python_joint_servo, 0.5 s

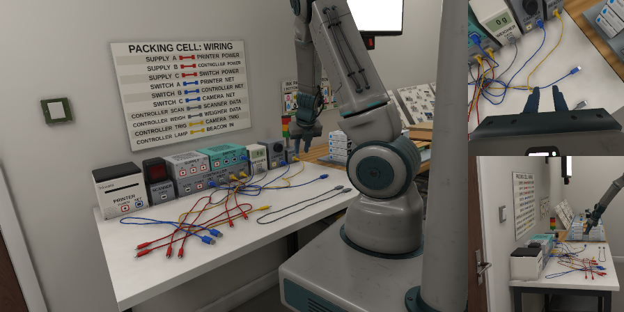R joints -5 18 -47 126 49 17 -43, 450 -290 154, 38 -29 -88, -63 -78 -1, 26. Torso joints 480. Base. Camera -139 569 415, 73 -64 -25, -68 -73 -10
arm.servo_j([-0.089, 0.321, -0.825, 2.204, 0.861, 0.304, -0.747])
arm.gripper.move(0.026)
torso.move(0.480)
base.move(0.000, 0.000, 0.000)

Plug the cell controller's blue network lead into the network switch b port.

arm.servo_j([-0.165, 0.817, -1.117, 2.002, 0.967, 0.465, -0.053])
